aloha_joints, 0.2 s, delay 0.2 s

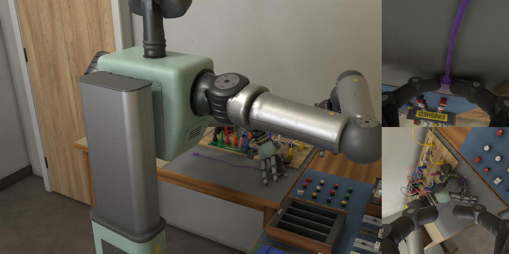R joints 110 101 -103 130 -53 8 -102, 477 -349 283, 55 44 -71, -48 -52 -70, 16, tips 0 -18 129, 23 102 130, 0 16 131, -23 102 129. L joints 42 -13 -26 43 -63 -47 -81, 566 -186 -2, -1 -56 -83, 99 11 -8, 9, tips 0 14 129, 23 -103 129, 0 -13 131, -23 -102 129. Torso joints 779. Base. Camera -797 -755 849, 73 55 -40, 59 -81 -3
[0.734, -0.225, -0.450, 0.750, -1.105, -0.820, -1.422, 0.07, 0.000, 0.014, 0.129, 0.023, -0.103, 0.129, 0.000, -0.013, 0.131, -0.023, -0.102, 0.129, 1.924, 1.763, -1.799, 2.260, -0.922, 0.138, -1.786, 0.13, 0.000, -0.018, 0.129, 0.023, 0.102, 0.130, 0.000, 0.016, 0.131, -0.023, 0.102, 0.129, 0.779, 0.000, 0.000, 0.000]

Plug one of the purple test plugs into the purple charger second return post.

[0.734, -0.226, -0.451, 0.747, -1.102, -0.819, -1.424, 0.00, 0.000, 0.000, 0.119, 0.023, -0.096, 0.135, 0.000, 0.010, 0.115, -0.023, -0.095, 0.135, 1.924, 1.763, -1.799, 2.259, -0.922, 0.138, -1.786, 0.12, 0.000, -0.018, 0.129, 0.023, 0.103, 0.129, 0.000, 0.017, 0.131, -0.023, 0.102, 0.129, 0.779, 0.000, 0.000, 0.000]
